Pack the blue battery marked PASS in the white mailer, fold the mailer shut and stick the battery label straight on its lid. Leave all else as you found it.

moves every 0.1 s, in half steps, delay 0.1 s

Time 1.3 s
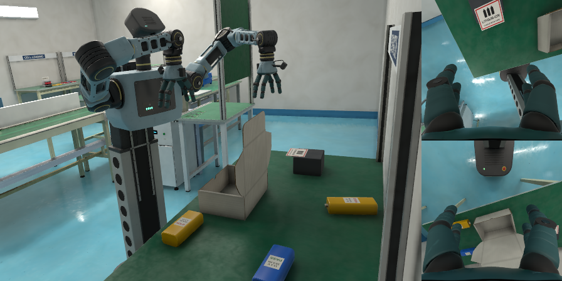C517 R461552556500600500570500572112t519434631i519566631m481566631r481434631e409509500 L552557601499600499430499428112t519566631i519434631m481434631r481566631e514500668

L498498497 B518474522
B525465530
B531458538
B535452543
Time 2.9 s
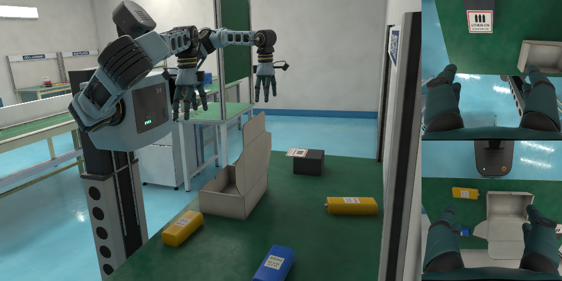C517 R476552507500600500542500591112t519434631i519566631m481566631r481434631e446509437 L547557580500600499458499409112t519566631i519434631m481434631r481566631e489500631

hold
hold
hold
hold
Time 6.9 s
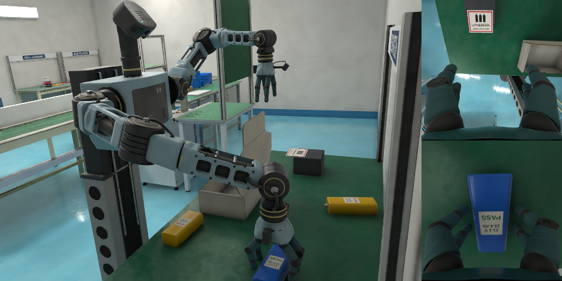C517 R523631416501600502586500449075t519454631i519545631m481545631r481455631e451553431 L547557580499600499458499409112t519566631i519434631m481434631r481566631e489500631

hold
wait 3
R496498501
R494496501
hold
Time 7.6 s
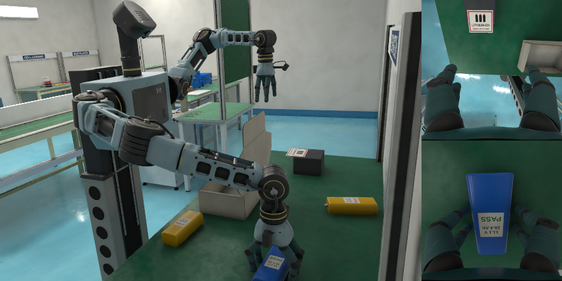C517 R523632416501600502586500449075t519454631i519545631m481545631r481455631e450553431 L547557580499600499458499409112t519566631i519434631m481434631r481566631e489500631

hold
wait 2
Rt500505500i500494500m500494500r500506500
hold
Rt500505500
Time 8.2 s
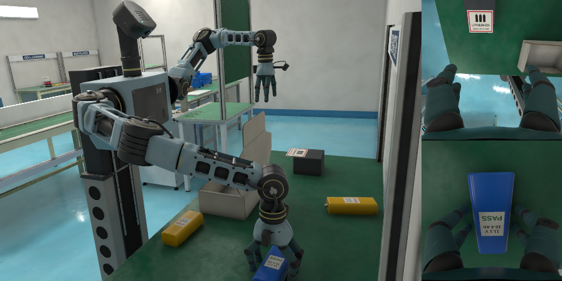C517 R522631416501600502586500449071t519457631i519543631m481543631r481457631e450553430 L547557580499600499458499409112t519566631i519434631m481434631r481566631e489500631

Rt500505500i500495500m500495500r500505500
Rt500505500i500495500m500495500r500505500
Rt500505500i500495500m500495500r500505500
Rt500505500i500495500m500495500r500505500
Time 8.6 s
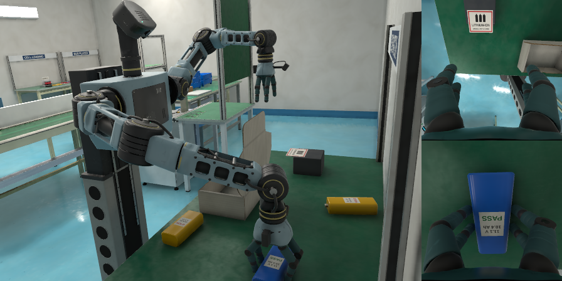C517 R522631416501600502586500449059t519463631i519538631m481538631r481463631e450553430 L547557580499600499458499409112t519566631i519434631m481434631r481566631e489500631

Rt500505500i500495500m500495500r500505500
Rt500501500i500499500m500500501r500505500
Rt500504499i500494499m500493499r500506499
Rt500513497i500480496m500480496r500519496
Rt500521495i500468491m500467491r500530491
R498486500t500522494i500465489m500465489r500533489
R498462500
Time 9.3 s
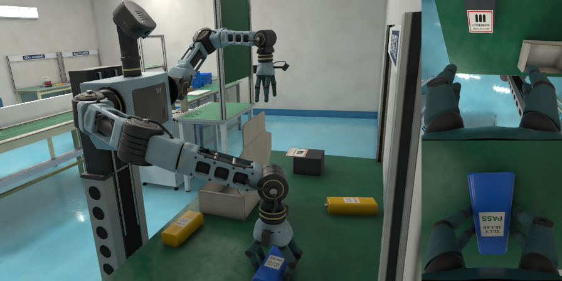C517 R522631416501600502586500449051t519467631i519534631m481534631r481467631e450553430 L547557580499600499458499409112t519566631i519434631m481434631r481566631e489500631

R498436500
R497422503
R495406505
R495396512e487448487
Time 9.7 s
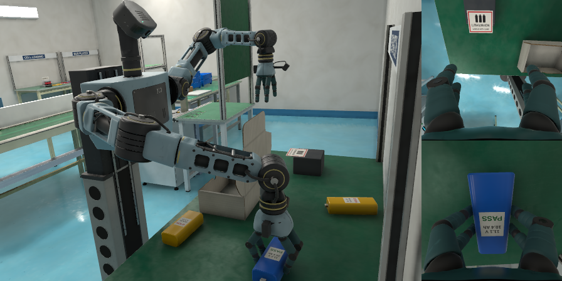C517 R522622416501600502586500449051t519467630i519534631m481534631r481467631e448548428 L547557580499600500458499409112t519566631i519434631m481434631r481566631e489500631

R487396530500498500500
R479408557500496500500
R474432564500494500500
R482458545
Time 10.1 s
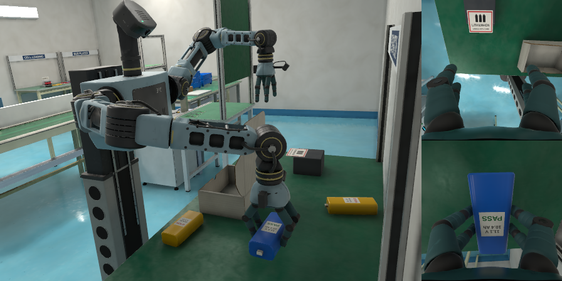C517 R520606422501600501586500450051t519467630i519534631m481534631r481467631e443539424 L547557580499600500458499409112t519566631i519434631m481434631r481566631e489500631

hold
hold
hold
hold
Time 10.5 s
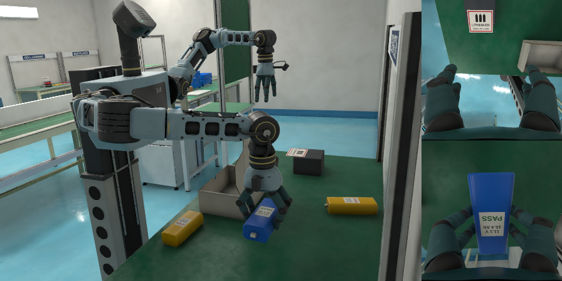C517 R519603426501600501587500451051t519467630i519534631m481534631r481467631e442538424 L547557580499600500458499409112t519566631i519434631m481434631r481566631e489500631

R497496503 B499501499
B492504496
B479510489
B464517482
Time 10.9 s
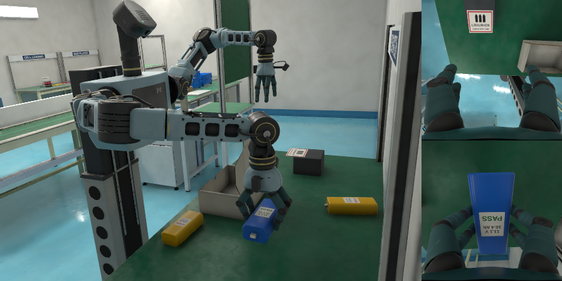C517 R517604426501600502587500450051t519467630i519534631m481534631r481467631e438538426 L547557580499600500458500409112t519566631i519434631m481434631r481566631e487500633

B455522477
B452524476
B455522477
B465517482
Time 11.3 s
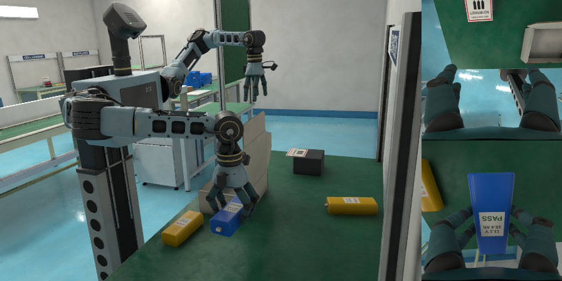C517 R495603437502600501583499445051t519467630i519534631m481534631r481467631e416538442 L534556589500600499452499412112t519566631i519434631m481434631r481566631e480500645

B480510489
hold
hold
hold
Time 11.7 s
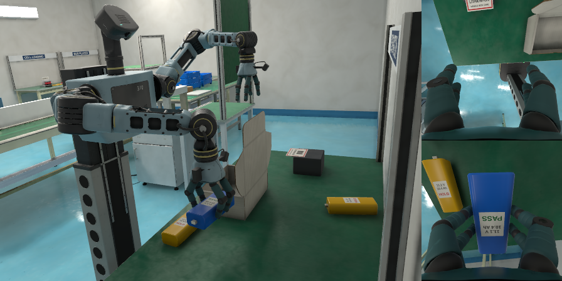C517 R488603441501600501582500442051t519467630i519534631m481534631r481467631e411539447 L531557592499600499449499414112t519566631i519434631m481434631r481566631e479500647

hold
hold
hold
hold
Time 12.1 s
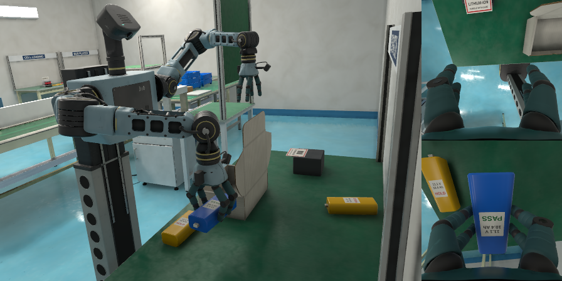C517 R488603440501600501582500442051t519467630i519534631m481534631r481467631e411538446 L531557591500600500449499414112t519566631i519434631m481434631r481566631e479500648

hold
hold
hold
hold
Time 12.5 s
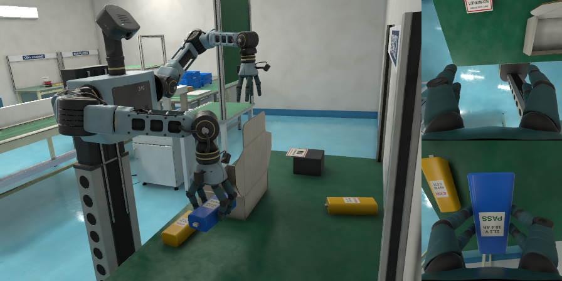C517 R488604440501600502582500443051t519467630i519534631m481534631r481467631e411538446 L532557591499600500449499414112t519566631i519434631m481434631r481566631e479500648

R485490548499498496500
R478488593496494495500
R476486629496492495500
R483484639496492495500
